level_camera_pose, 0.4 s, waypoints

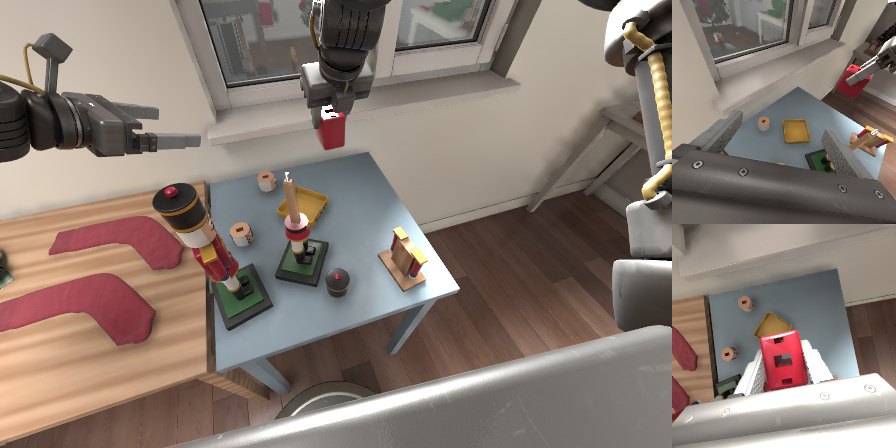R -14 276 493, -15 90 41, 94 0 35, 46. L -289 247 418, 49 48 73, 80 8 -59, 110. Base. Camera 609, 0 78 63, 100 0 0
R497569373485590541594500535046 L428562355549548573580508441110 B500500500

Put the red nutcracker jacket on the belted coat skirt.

R488561357498590544600500506036 L428562354
